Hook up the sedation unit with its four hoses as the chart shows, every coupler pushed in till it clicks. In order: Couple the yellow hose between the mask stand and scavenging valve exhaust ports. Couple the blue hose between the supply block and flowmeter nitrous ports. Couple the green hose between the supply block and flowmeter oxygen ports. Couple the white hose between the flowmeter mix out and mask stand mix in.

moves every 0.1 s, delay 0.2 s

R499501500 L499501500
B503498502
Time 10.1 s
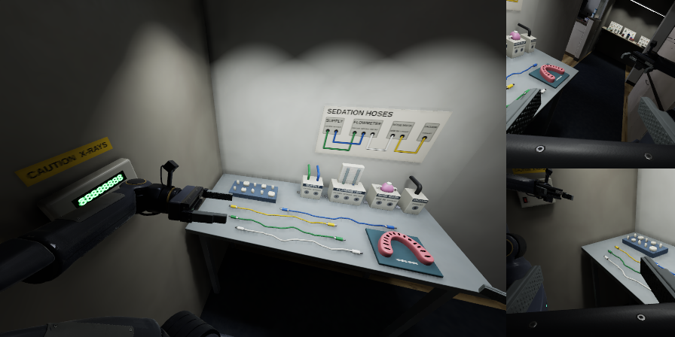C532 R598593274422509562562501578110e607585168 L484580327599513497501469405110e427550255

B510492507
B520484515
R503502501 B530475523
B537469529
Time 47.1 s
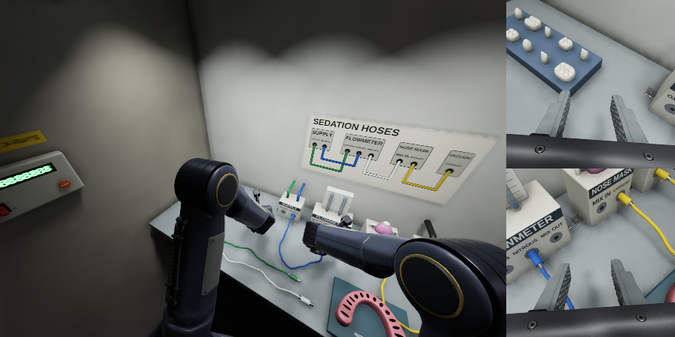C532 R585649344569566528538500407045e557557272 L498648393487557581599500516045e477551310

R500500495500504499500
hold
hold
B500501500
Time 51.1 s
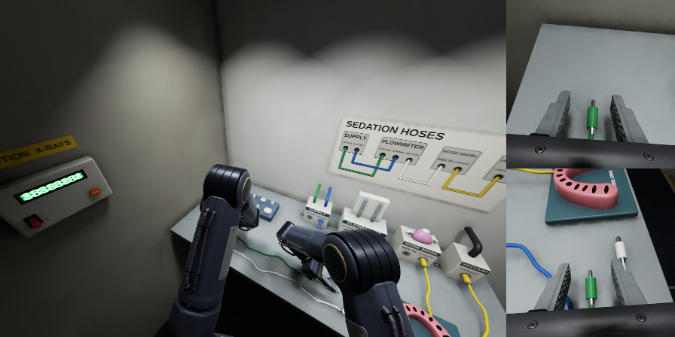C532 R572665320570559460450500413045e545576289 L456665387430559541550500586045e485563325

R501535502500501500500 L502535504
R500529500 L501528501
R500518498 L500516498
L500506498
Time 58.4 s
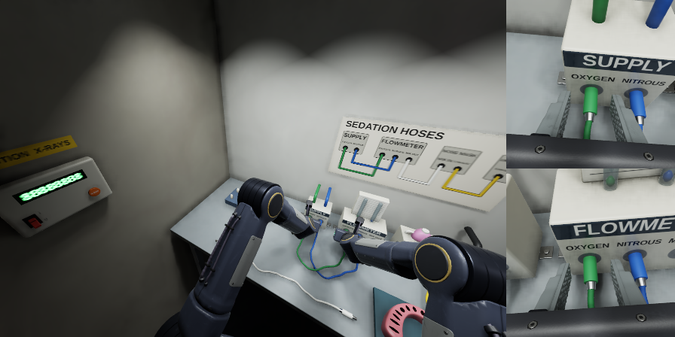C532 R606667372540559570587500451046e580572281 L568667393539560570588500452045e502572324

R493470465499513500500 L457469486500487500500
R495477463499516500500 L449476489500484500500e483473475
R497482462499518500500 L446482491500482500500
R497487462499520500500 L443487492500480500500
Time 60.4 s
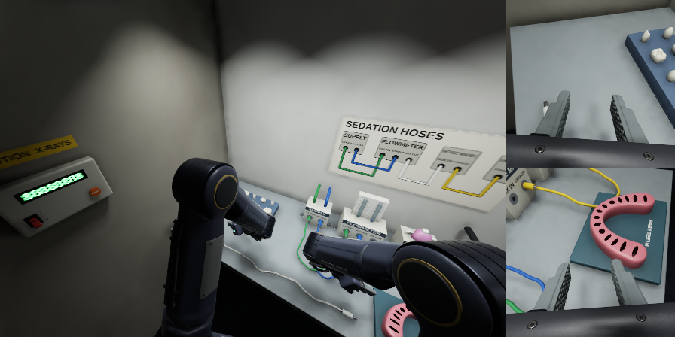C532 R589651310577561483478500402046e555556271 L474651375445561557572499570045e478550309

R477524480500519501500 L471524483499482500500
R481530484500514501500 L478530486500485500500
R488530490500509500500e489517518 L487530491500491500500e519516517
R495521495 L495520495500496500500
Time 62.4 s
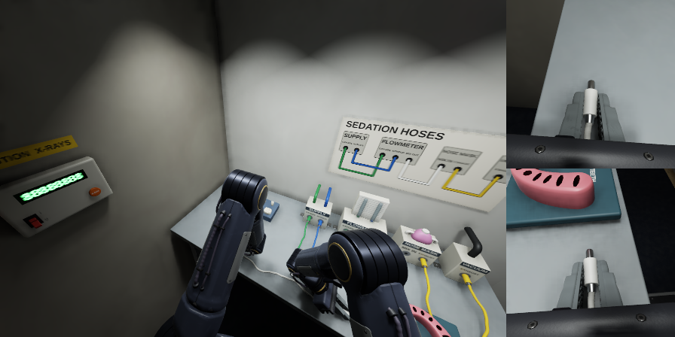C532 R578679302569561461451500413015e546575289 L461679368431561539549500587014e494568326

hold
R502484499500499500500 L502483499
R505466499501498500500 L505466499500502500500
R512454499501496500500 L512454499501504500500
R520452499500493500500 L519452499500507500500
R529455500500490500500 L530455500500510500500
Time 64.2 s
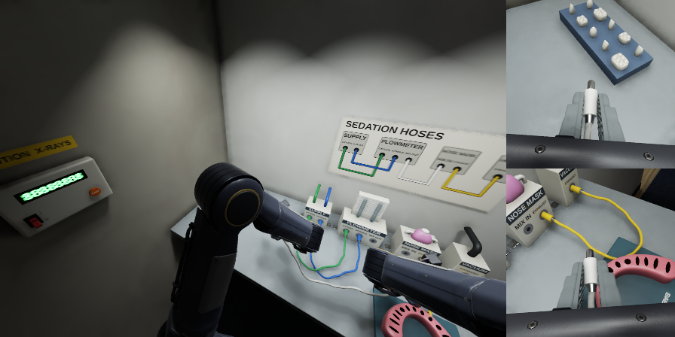C532 R624641308577562515519500402015e573546249 L525641365472561574594500535014e491550301

R526500509501484500500 L558501492500516499500
R524501508501485500500 L556502492500515499500
R523501509500485500500 L558502491500516499500
R523502510500485500500 L557504491501515500500
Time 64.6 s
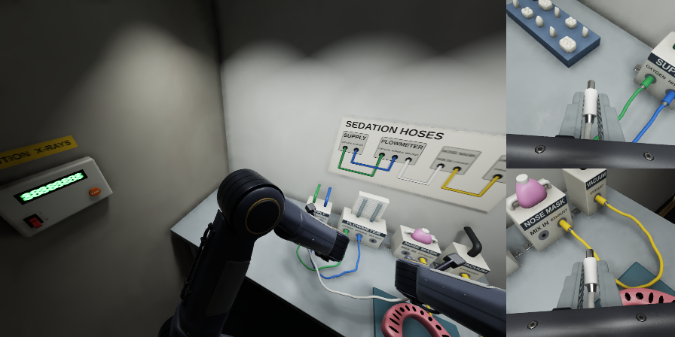C532 R635641312572562532540500408015e578546244 L549641362489562578599500514014e500553300

R522502510501485500500 L556505491501515500500
R521503510501485500500 L557506491500515500500
R520504510500485500500 L557506491500515499500
R519505510500486500500 L556508491500514499500
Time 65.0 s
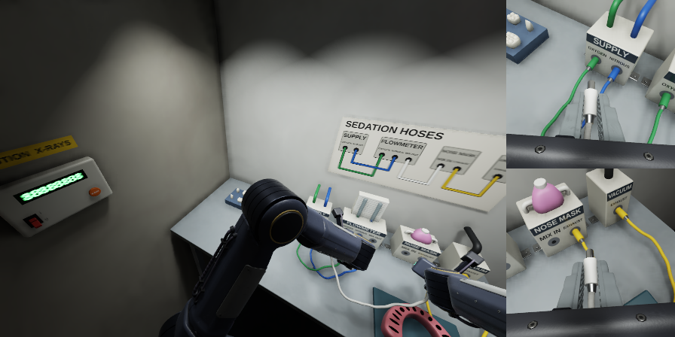C532 R646642317562562548561500421015e584548242 L576643358508561579599501490014e510559300

R519507511500486500500 L556510491500514499500
R519508511500486500500 L556513492500514500500e526524500
R518509512500486500500 L554516493500514500500e526526500
R517511512501487500500 L552519494500514499500
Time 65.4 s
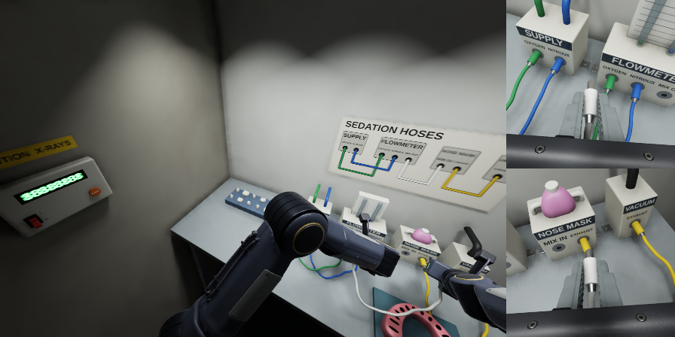C532 R653645321553562558574500433015e594553240 L597647355521561576596500473014e520568301

R517514513501487500500 L551524496500513499500
R516518514501489500500 L546531499500511499500
R515520514500491500500 L539536501500509499500
R510520512500494500500 L526536504500506499500
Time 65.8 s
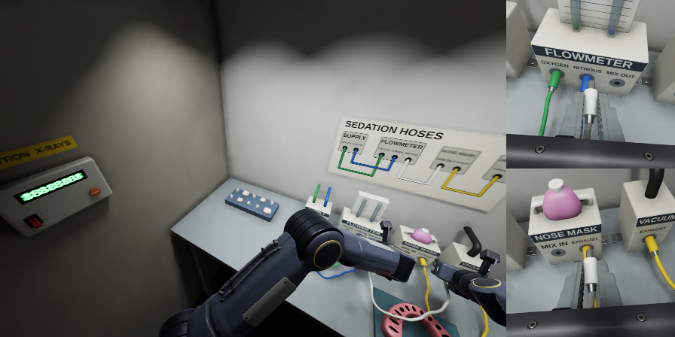C532 R661651327541562566585500447015e609563236 L619657353534562571590500456014e531582302

R506518509 L515531505500504499500
R502511505501499499500 L505519504
hold
R499500499500500500500
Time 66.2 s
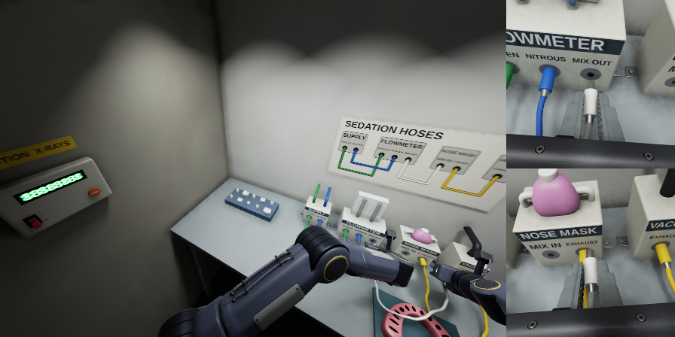C532 R664658331538562569588500452014e617571236 L627669355539561569587500451014e536594303

R498500499
hold
hold
hold
R498500500 L498500499
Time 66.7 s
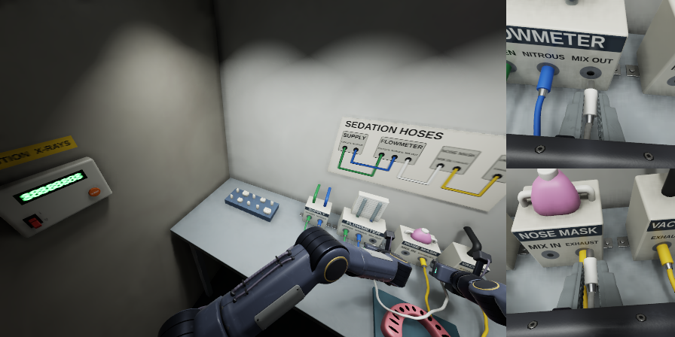C532 R665658331538562569588500452014e617571236 L627669355539561569587500451014e536594303

R497500500 L497500500
L497500500
hold
hold
L501500503
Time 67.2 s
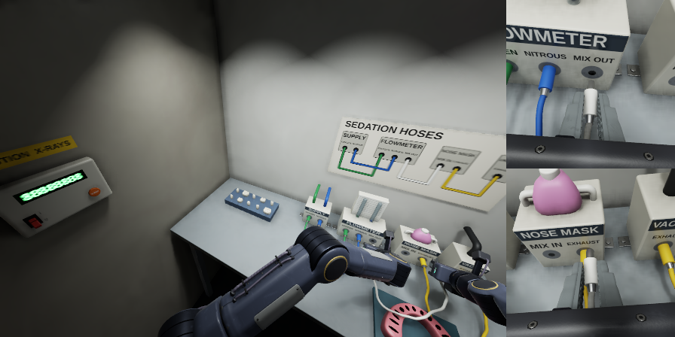C532 R664658331538562569588500452014e617571236 L626669355539561569587500451014e536594303

L502500506500500501500
L503501508
L503500508
L504499509
L505499510
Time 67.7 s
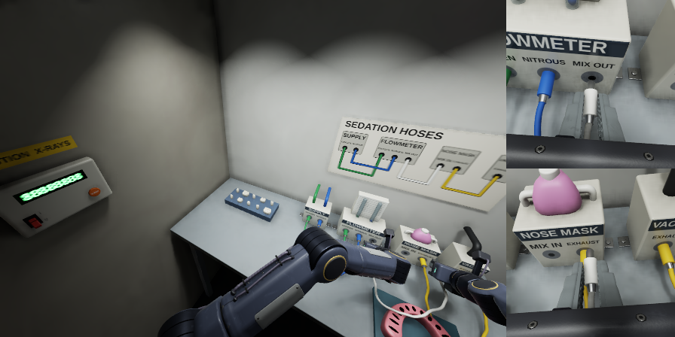C532 R664658331538562569588500452014e617571236 L628669358538562569587501451014e537597305

L506500512
L506500512
L505500511
L503500507
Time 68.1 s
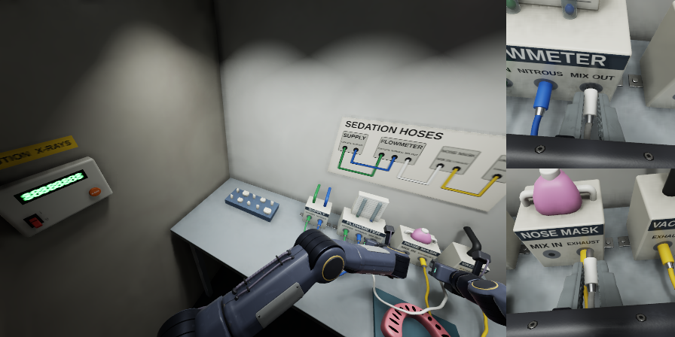C532 R664658331538562569588500452014e617571237 L630669361538563568587501451014e538601307

L500500502
L497500498
L497500497
hold
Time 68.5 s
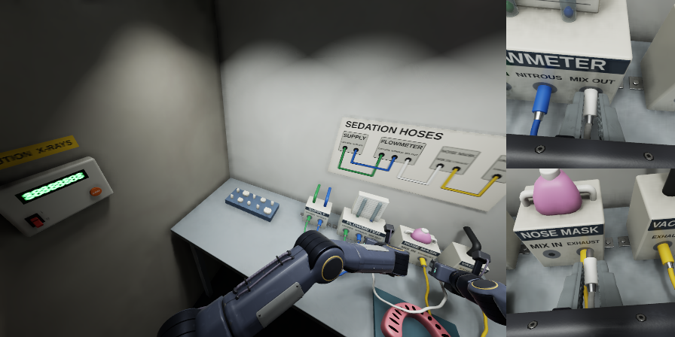C532 R664658331538562569588500452014e617571237 L630669361538562568587500451014e537600306

hold
hold
L497500497500500500516
hold
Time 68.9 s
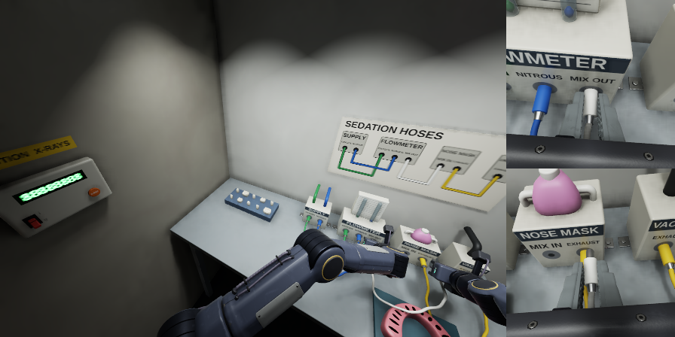C532 R664658331538562569588500452014e617571236 L629669361539562569587500451014e537600306

hold
hold
hold
L499500500
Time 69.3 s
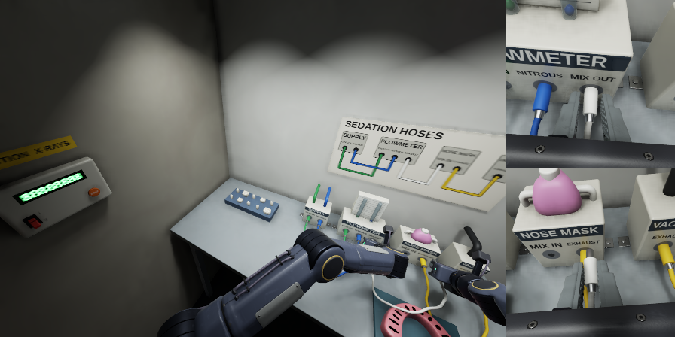C532 R664658331538562569588500452014e617571236 L629669360539562569587500451030e537599306

L499497500500499500515
R497500501 L496482499
R495500502 L492465498
R488500507 L480458498e481459500
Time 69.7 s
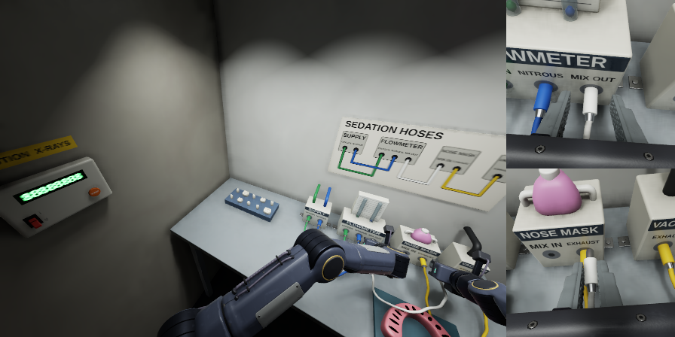C532 R664658331538562569588500452014e617571236 L629666360538562569587500451045e536598306

R481501513 L467462496
R473506520500500499500 L454476495
R471515521 L450492494
R477526516 L461500495500500500500
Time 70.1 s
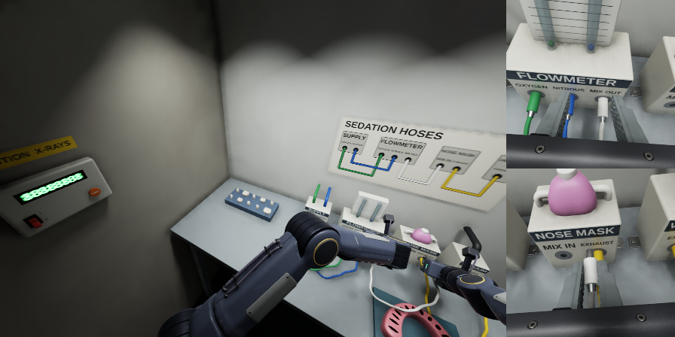C532 R658659336538562569588500452014e614570242 L617651359539561569587500451045e526579306

R488530508e509519515 L479502497
R495522502501500500500e508514508 L492502498
Re503506503 L496501499
hold
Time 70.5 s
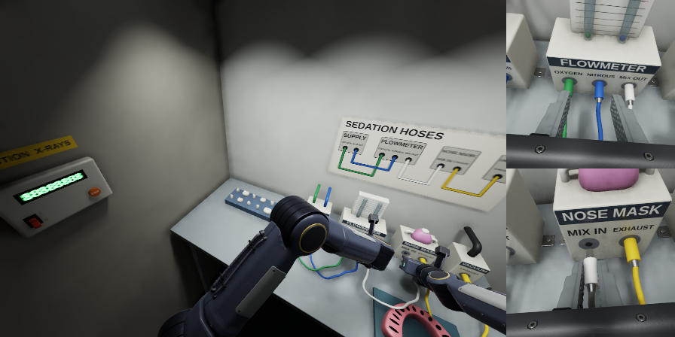C532 R652669340538562569588500452014e616575249 L607651358539561569587500451045e521571305

hold
R499500500 L499501500
hold
hold
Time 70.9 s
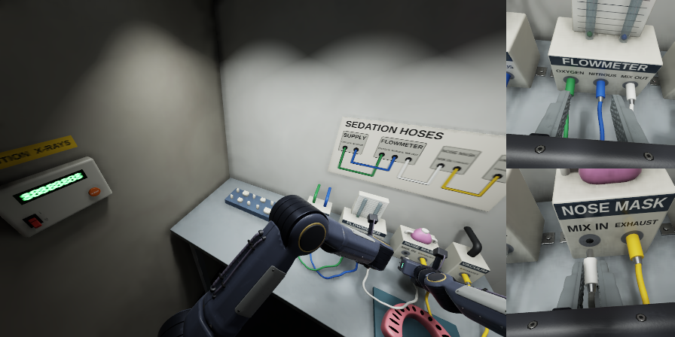C532 R652669341538561569588500452014e616575249 L607651358538561569587500451045e520571305

R501500503
R503500506499500500500
R504501508
R504500509
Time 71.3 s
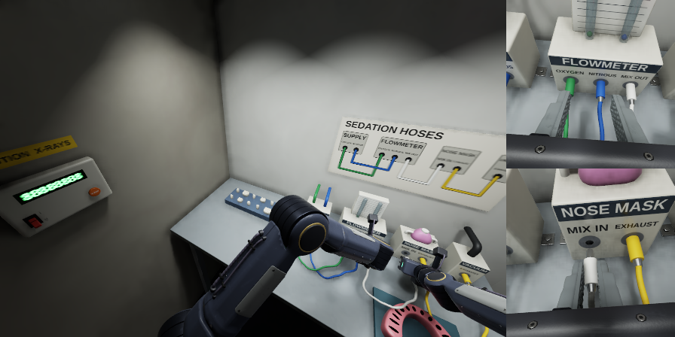C532 R652669342538562569588500452014e616576250 L607651358538561569587500451045e521571305

R505500509
R504500510
R506500512
R506500512
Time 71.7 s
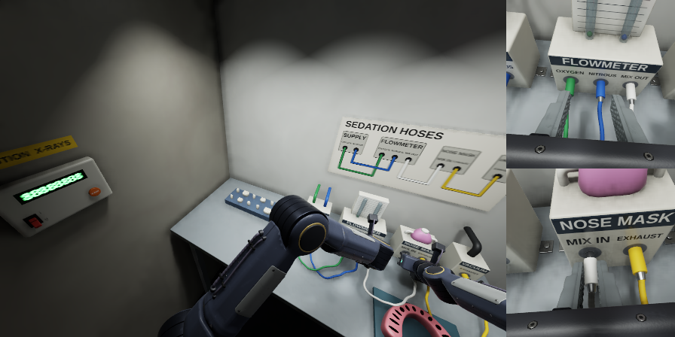C532 R654669346538562569588500452014e615577253 L607651358538561569587500451045e521571305

R506500511
R504500507
R501500502
R499500497
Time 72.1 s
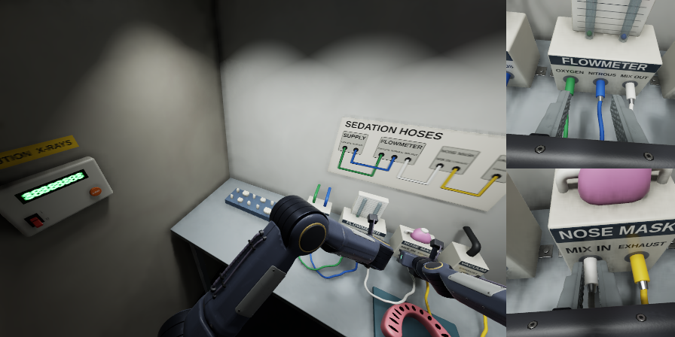C532 R656669348537563568588500452014e615577256 L607651358538561569587500451045e521571306

R498500497
hold
R498500498
hold
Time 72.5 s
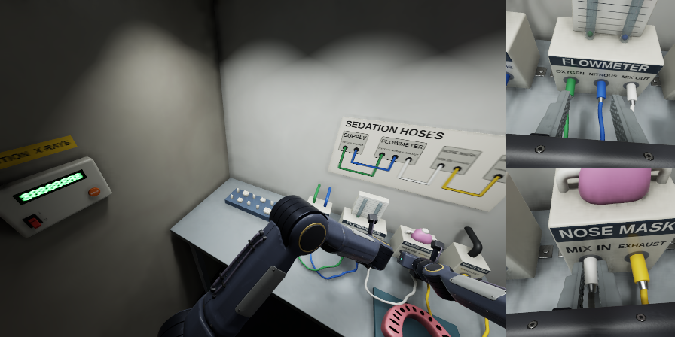C532 R655669346538562569588500452014e615577254 L607651358538561569587500451045e520571305

R498500498500500500516
hold
hold
hold
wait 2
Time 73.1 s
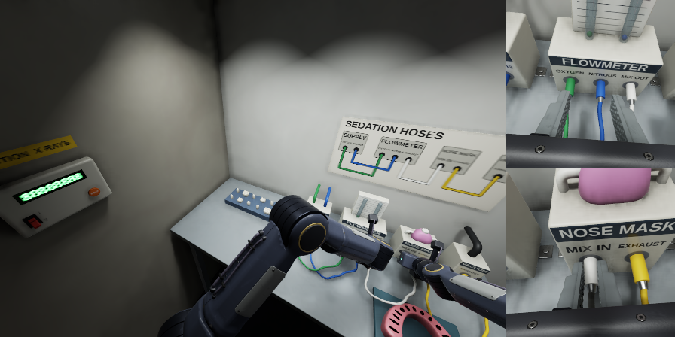C532 R655669346538562569588500452024e615577253 L607651357538561569587500451045e520571305

R499498499500500500515 L499500500
R499485499 L498494500
R498468498 L498487499
R497455496 L496481498
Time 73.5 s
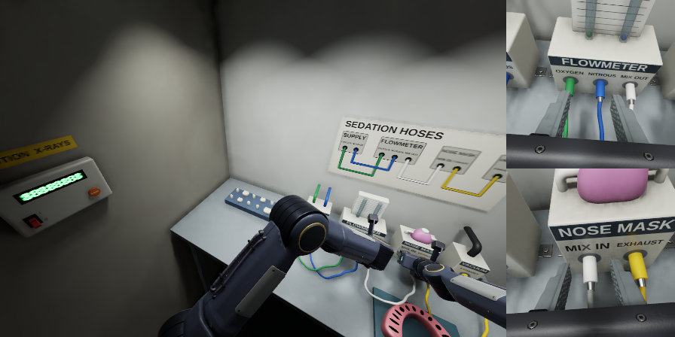C532 R655667346538562569588500452045e614575253 L607650358538561569587500451045e520571305

R497451493 L495480498
R496451486 L493480497
R493455478 L490482495
R490470466 L485487491
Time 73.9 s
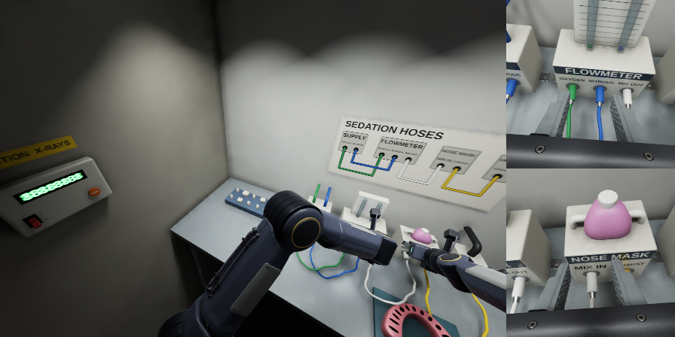C532 R654647343538562569588500452045e603562248 L605642357538561569587500451045e516567304

R488483457 L480492489
R489495458 L480498490
R491499465 L484500492
R494501480 L490501495
